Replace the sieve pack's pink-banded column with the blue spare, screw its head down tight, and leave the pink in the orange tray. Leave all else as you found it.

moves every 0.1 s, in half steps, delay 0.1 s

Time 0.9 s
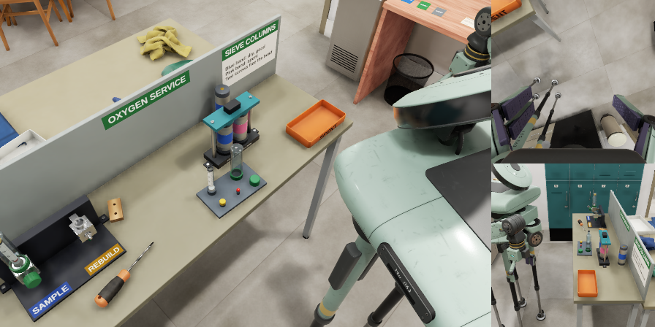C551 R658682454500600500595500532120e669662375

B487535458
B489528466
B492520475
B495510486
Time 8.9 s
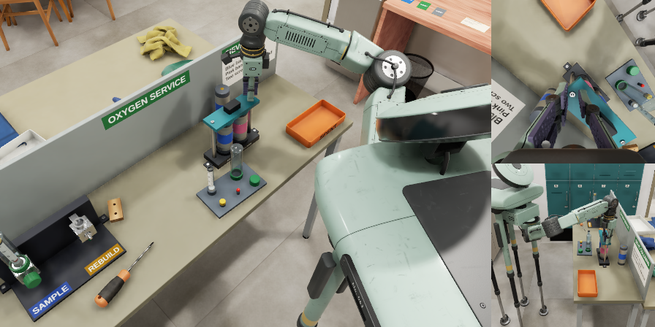C551 R513692474500600500502500400012e596650445

R500502500
hold
hold
hold
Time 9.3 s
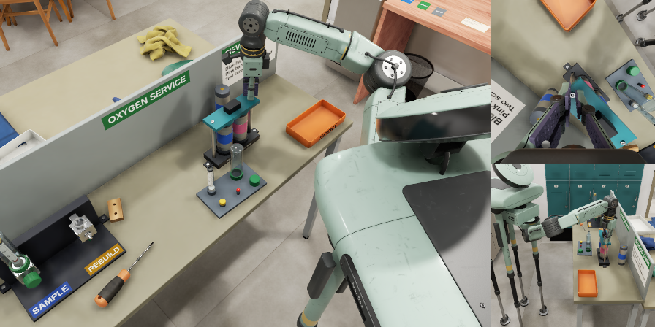C551 R513692474500600500502500400008e596650445

hold
hold
hold
R499500501500454500500
R500500500500408500500e499528516
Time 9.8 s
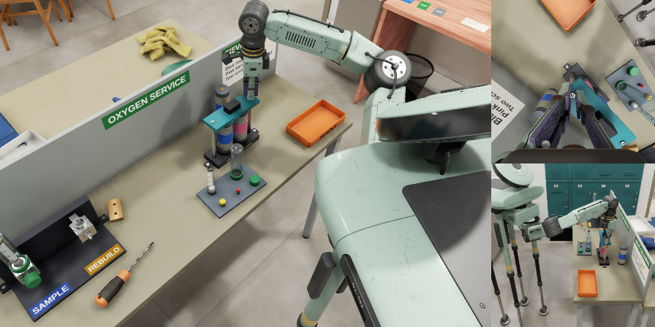C551 R513692474500600500513500401007e596651445

R500500500500386500500
R500500503500380500500e496534518
R500500503500380500500
R500500503500382500500e493532516
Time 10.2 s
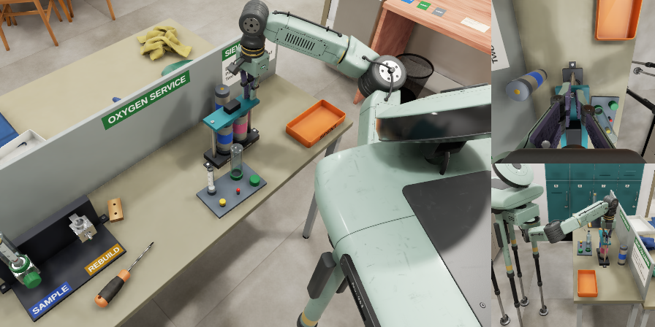C551 R513692474500600500582500442007e596658449

R499500501500384500500
R499500501500382500500e493528513
R499500501499382501500e499504501
R499500501499384501500e501498499
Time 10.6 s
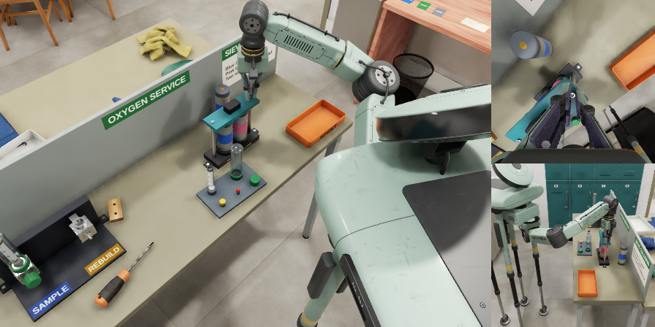C551 R513692475500600500598500521007e595663451

R499500501500382500500e503496497
R499500501500380500500e500498500
R499500501500382500500e497506503
R499500501500384500500e501498499
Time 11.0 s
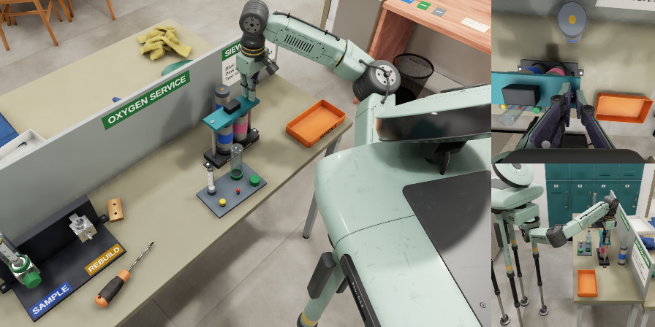C551 R513692475500600500550500587007e594663451

R499500501500382500500e500500500
R497500500500384500500e499504501
R497500500500380500500e501500499
R497500500500382500500e500502500
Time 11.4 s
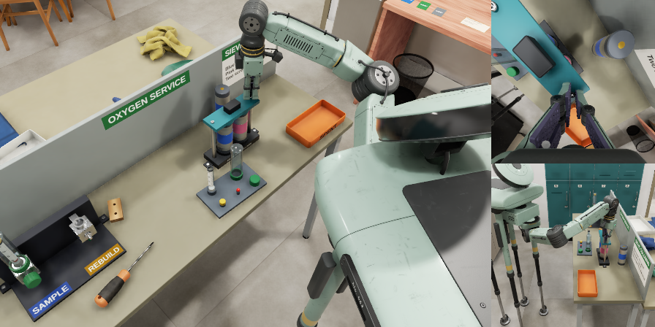C551 R513692475500600500470500595007e594663451

R499500501500380500500e504492496
R500500500500384500500e501498499
R500500500500382500500e499504501
R499500499500380500500e500500500
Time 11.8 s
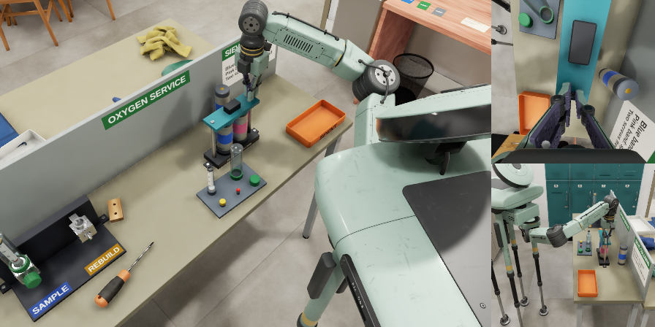C551 R513692475500600500409500542007e594663451

R499500499500382500500e499502501
R500500500500384500500e501498499
R500500500500382500500e501498499
R500500500500386500500
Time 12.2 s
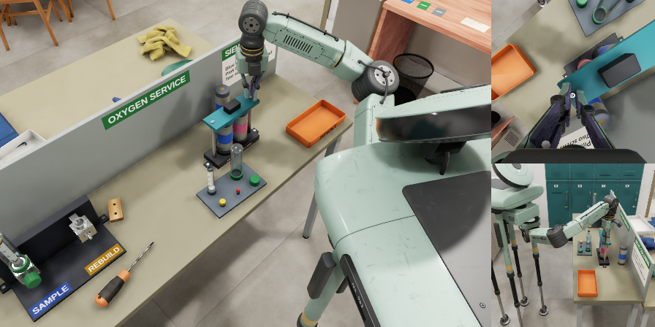C551 R513692474500600500408500460007e594663451

R500500500500412500500e497514506
R500500500500440500512
R499500501500470500500
hold
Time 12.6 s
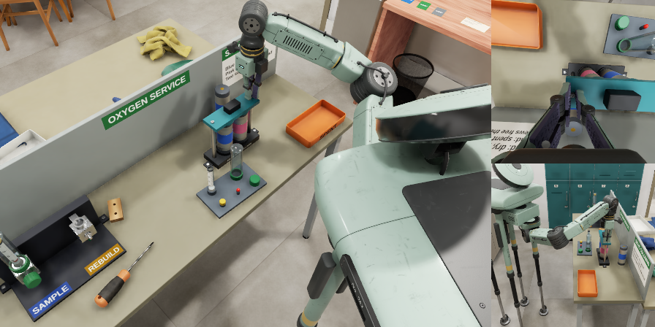C551 R513692474500600500436500423012e593665452

R501500504
R501502504500508500500
R500500500500546500500e506486494
R500498500500588500500
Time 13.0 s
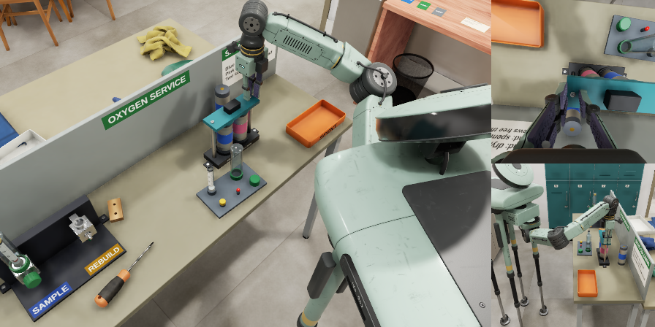C551 R513692475500600500428500431019e594664452

R500498500500614500500e507470487
R500498500500620500500
R500498500500620500500e508466483
R500500503500620500500
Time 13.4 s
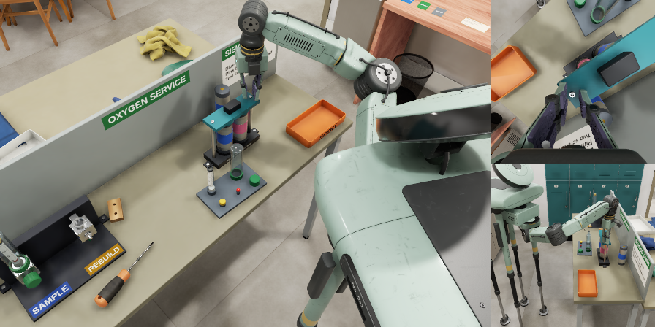C551 R513692474500600500400500505019e595658449

R500500503500618500500e507464482
R500500500500616500500e504480490
R500498500500618500500
R501500501501618501500e504494496
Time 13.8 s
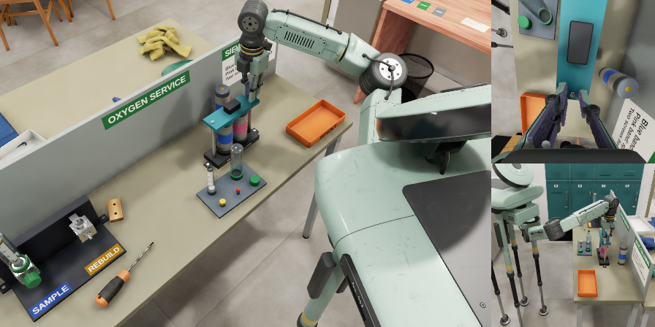C551 R513692475500600500436500577019e595654447

R501500501500620500500e503502500
R503500500500620500500
R500500500500616500500e500504503
R500500500500616500500
